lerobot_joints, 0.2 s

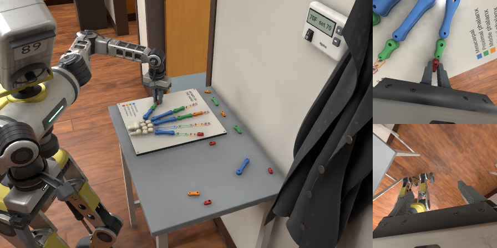R joints 6 113 28 127 -51 100 -135, 265 -305 295, 0 0 -100, 0 -100 0, 110. L joints 108 115 -117 112 -101 84 -99, 233 523 27, 0 0 -100, -99 14 0, 13. Torso joints 412. Base. Camera 644 -665 910, -18 76 -63, 97 24 1
{"right_j1.pos": 5.5, "right_j2.pos": 112.5, "right_j3.pos": 27.9, "right_j4.pos": 127.0, "right_j5.pos": -51.3, "right_j6.pos": 100.4, "right_j7.pos": -134.6, "right_grip.pos": 100, "left_j1.pos": 108.2, "left_j2.pos": 115.2, "left_j3.pos": -116.8, "left_j4.pos": 111.9, "left_j5.pos": -100.9, "left_j6.pos": 83.6, "left_j7.pos": -98.8, "left_grip.pos": 12, "t1.pos": 411.7, "forward.pos": 0.0, "left.pos": 0.0, "turn_left.pos": 0.0}

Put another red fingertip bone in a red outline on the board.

{"right_j1.pos": 5.5, "right_j2.pos": 112.5, "right_j3.pos": 27.9, "right_j4.pos": 127.0, "right_j5.pos": -51.3, "right_j6.pos": 100.4, "right_j7.pos": -134.6, "right_grip.pos": 100, "left_j1.pos": 108.0, "left_j2.pos": 115.2, "left_j3.pos": -116.7, "left_j4.pos": 111.9, "left_j5.pos": -100.8, "left_j6.pos": 83.4, "left_j7.pos": -98.7, "left_grip.pos": 0, "t1.pos": 411.2, "forward.pos": -0.1, "left.pos": 0.0, "turn_left.pos": 0.0}
